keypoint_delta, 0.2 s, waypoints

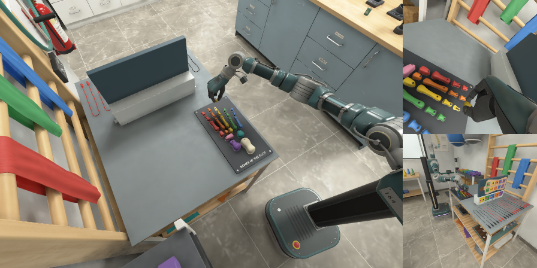R 60 802 646, 2 100 -6, -92 -1 -40, 2, tips 14 33 125, 16 57 126, 6 44 70, -10 41 62, -21 40 57. Base. Camera 1692, -2 88 48, 100 2 0

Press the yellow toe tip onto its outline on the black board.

R499511497497500498505500502t501504499i500497499m500500500r500499501l501499501 B500501500
